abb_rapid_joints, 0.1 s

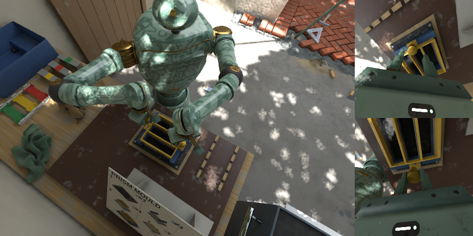R joints 120 52 -85 123 -114 123 -16, 423 -209 152, -1 1 -100, 72 -69 -1, 31. L joints 117 -11 -81 48 -131 129 18, 564 -78 173, 0 0 -100, 6 -100 0, 48. Torso joints 206. Base. Camera 743 -165 815, -40 13 -91, 25 97 3
T_ROB_R: MoveAbsJ [120.5,52.5,-84.8,123.3,-114.2,123.1,-16.2], vmax, fine, tool0;
T_ROB_R: g_MoveTo 30.5;
T_ROB_L: MoveAbsJ [117.2,-11.1,-81.1,48.2,-131.0,128.9,17.9], vmax, fine, tool0;
T_ROB_L: g_MoveTo 47.8;
Set_torso [206.2];
Set_base [0.0,0.0,0.0];

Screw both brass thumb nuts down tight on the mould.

T_ROB_R: MoveAbsJ [119.4,52.8,-85.0,123.8,-114.8,121.9,-15.9], vmax, fine, tool0;
T_ROB_R: g_MoveTo 20.8;
T_ROB_L: MoveAbsJ [116.2,-10.0,-80.9,50.5,-131.3,128.2,19.4], vmax, fine, tool0;
Set_base [-0.1,0.0,0.0];
